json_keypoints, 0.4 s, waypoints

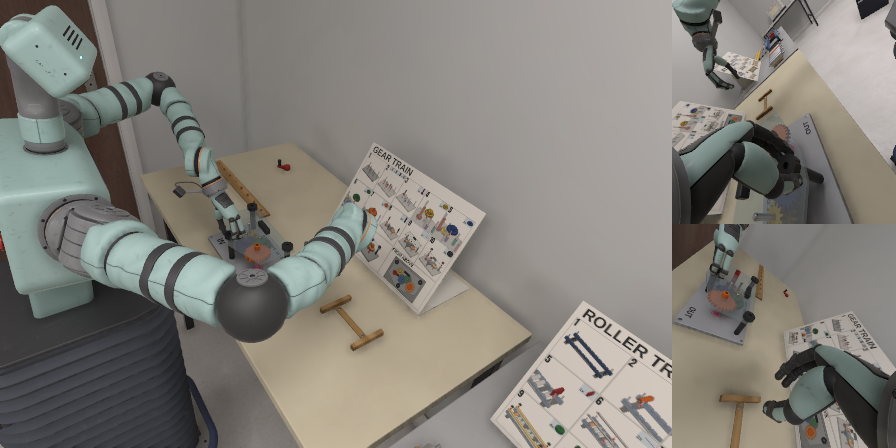R 503 -300 166, -1 0 -100, 58 82 -1, 28, tips 13 19 104, 20 59 105, 5 59 105. L 373 9 94, 0 2 -100, -35 94 1, 22, tips 12 -23 104, 20 -57 106, 5 -58 104. Base. Camera 48 -869 807, 50 64 -59, 82 -57 7
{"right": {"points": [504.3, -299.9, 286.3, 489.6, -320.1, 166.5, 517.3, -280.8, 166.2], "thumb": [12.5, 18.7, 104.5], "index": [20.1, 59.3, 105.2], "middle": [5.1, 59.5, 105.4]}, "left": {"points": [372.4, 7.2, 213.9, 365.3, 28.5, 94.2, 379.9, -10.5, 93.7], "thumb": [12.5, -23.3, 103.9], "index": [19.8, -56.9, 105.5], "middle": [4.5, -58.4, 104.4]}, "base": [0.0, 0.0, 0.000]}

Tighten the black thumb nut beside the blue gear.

{"right": {"points": [504.5, -300.8, 286.5, 489.9, -320.6, 166.6, 517.3, -280.9, 166.5], "thumb": [12.5, 18.3, 104.5], "middle": [5.1, 59.4, 105.4]}, "left": {"points": [373.8, 7.6, 214.2, 379.1, 21.3, 94.3, 371.0, -4.1, 94.0], "thumb": [15.8, -51.2, 92.0], "index": [18.1, -39.2, 99.5], "middle": [4.9, -45.2, 99.3]}, "base": [0.0, 0.0, 0.001]}
